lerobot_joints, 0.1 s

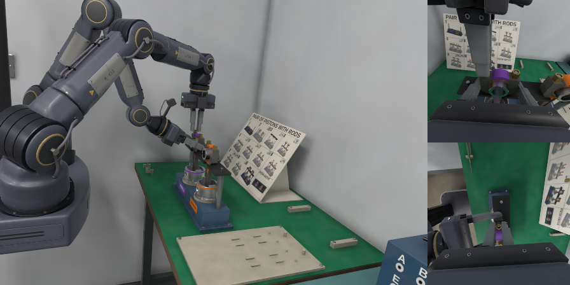R joints -44 62 -19 49 0 82 124, 534 111 244, 0 0 -100, 100 -1 0, 12. L joints -49 44 -32 128 27 -45 -7, 528 83 195, 91 -2 -42, -3 -100 0, 74. Torso joints 550. Base. Camera 152 -910 484, 39 88 -25, 92 -38 10
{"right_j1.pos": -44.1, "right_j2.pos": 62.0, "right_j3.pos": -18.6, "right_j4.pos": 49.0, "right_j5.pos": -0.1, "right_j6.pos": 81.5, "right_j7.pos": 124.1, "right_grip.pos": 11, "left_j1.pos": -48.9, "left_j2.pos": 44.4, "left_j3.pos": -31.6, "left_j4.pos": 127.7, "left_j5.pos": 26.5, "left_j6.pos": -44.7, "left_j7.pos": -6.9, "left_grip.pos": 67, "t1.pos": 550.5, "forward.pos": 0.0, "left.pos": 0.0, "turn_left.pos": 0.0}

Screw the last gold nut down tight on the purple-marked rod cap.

{"right_j1.pos": -44.7, "right_j2.pos": 62.4, "right_j3.pos": -20.0, "right_j4.pos": 48.6, "right_j5.pos": 0.8, "right_j6.pos": 82.0, "right_j7.pos": 130.3, "right_grip.pos": 25, "left_j1.pos": -49.0, "left_j2.pos": 44.4, "left_j3.pos": -31.6, "left_j4.pos": 127.8, "left_j5.pos": 26.6, "left_j6.pos": -44.7, "left_j7.pos": -6.9, "left_grip.pos": 58, "t1.pos": 550.6, "forward.pos": 0.0, "left.pos": 0.0, "turn_left.pos": 0.0}
